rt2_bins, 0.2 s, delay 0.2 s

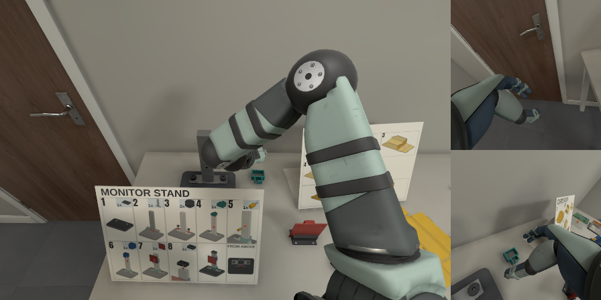R 511 -285 188, 48 -4 -88, -1 -100 4, 69, tips 13 -2 105, 20 80 105, 5 80 105, -8 34 55. L 505 395 213, 15 -40 -91, -96 -27 -4, 34, tips 13 -16 104, 20 -62 105, 5 -62 106, -8 -34 55. Base. Head -24 46. Camera 128 -31 691, 63 -29 -72, -41 -91 0

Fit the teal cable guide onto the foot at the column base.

0 130 110 100 132 135 103 36 128 128 128 128 128 128 128 128 128 128 128 128 128 128 128 128 128 128 148 128 128 128 128 128 128 128 128 128 128 128 128 128 128 128 128 128
